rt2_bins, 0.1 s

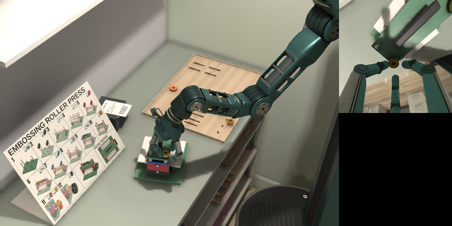R 560 266 144, 0 0 -100, -98 -20 0, 35, tips 0 -25 152, 22 13 152, -22 13 152. Base. Camera 453 1414 1303, 7 -76 -65, -99 -10 1

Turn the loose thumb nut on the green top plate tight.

0 128 128 128 128 128 128 193 128 128 128 128 128 128 128 128 128 128 128 128
